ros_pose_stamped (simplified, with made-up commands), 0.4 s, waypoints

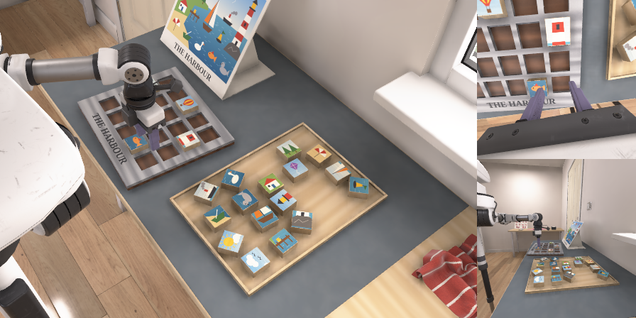R 544 164 83, 1 -1 -100, -8 -100 0, 48. Base. Camera 100 -552 982, 47 44 -76, 71 -71 3
pose: {position: {x: 0.5439, y: 0.1643, z: 0.0828}, orientation: {x: 0.999, y: -0.041, z: 0.005, w: 0.003}}
gripper: {position: 0.0481}
base: {forward: 0.0000, left: 0.0000, turn_left: 0.000}

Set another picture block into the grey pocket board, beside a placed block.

pose: {position: {x: 0.5616, y: 0.0021, z: 0.0702}, orientation: {x: 0.985, y: 0.172, z: 0.000, w: 0.003}}
gripper: {position: 0.0551}
